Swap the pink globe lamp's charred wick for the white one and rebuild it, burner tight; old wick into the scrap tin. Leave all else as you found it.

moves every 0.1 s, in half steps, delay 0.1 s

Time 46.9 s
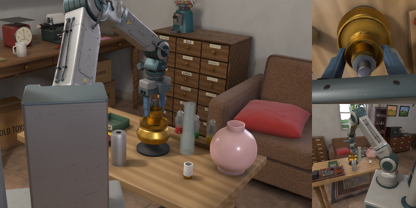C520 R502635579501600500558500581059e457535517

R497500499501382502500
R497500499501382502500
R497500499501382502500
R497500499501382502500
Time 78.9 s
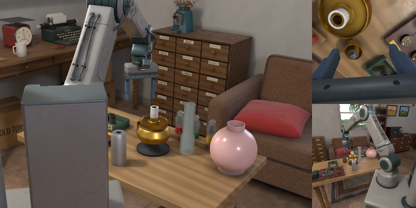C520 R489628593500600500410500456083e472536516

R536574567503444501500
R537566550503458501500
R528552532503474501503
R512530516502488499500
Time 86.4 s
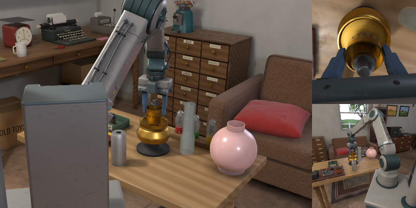C520 R502635580500600499595500467059e493535503

R500500500501508502500
R500500500501546502500
R500500500500590500500
R500500500500614500500
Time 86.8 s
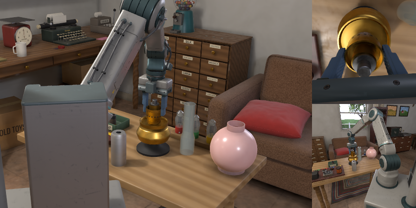C520 R502635580500600499579500439059e490534504

R500500500500618500500
R500500500500618500500
R500500500500618500500
R500500500498616501500
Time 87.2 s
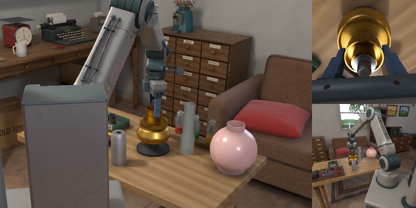C520 R503635579500600500506500400059e483532506

R500500500498616501500
R500500500498618501500
R500500500498618501500
R500500500498618501500
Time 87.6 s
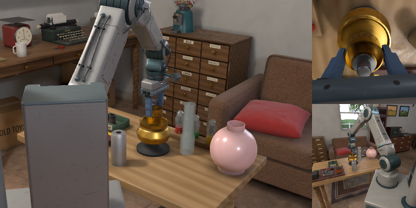C520 R502635579500600501429501429059e477531508

R500500500498618501500
R500500500498618501500
R500500500498618501500
R500498500499618503500
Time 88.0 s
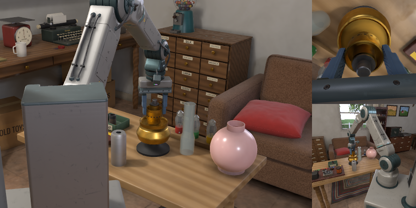C520 R502635579501600501400501506059e471531510

R500498500499618503500
R500498500499618503500
R500498500499618503500
R500498500499618503500e481506512
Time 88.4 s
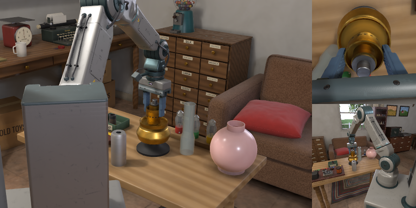C520 R502635579501600500439501579059e464532513

R500498500499618503500
R500498500501618502500
R500498500500618500500
R502498499500618500500
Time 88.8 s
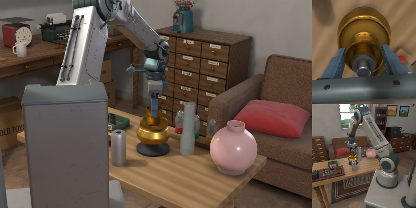C520 R502635580500600500520500598059e459534516

R502498499500618500500
R502498499500618500500
R502498499497618499500
R502498499497618499500
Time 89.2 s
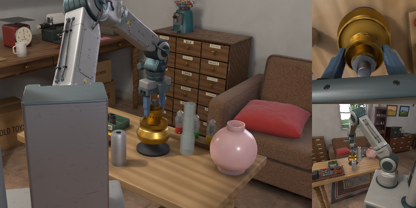C520 R502635580500600500587500550059e453536519

R501498497497618499500
R501498497498618501500
R501498497498610501500
R501496497498570501500
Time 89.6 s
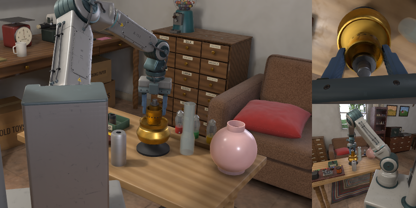C520 R502635580500600500595500469059e446540522

R501496497498528501500
hold
hold
R501498497498500501513
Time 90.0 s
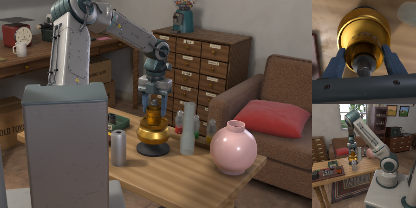C520 R502635580500600500591500458059e445540523

hold
hold
hold
R498500501500490500500
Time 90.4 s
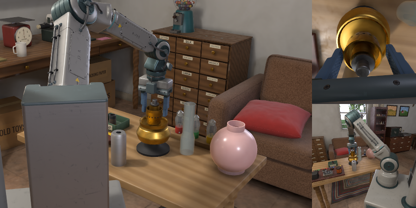C520 R502634579500600500591500458072e445541523

R500500500500452500500
R500500500500410500500
R500500500501386502500
R500500500501382502500
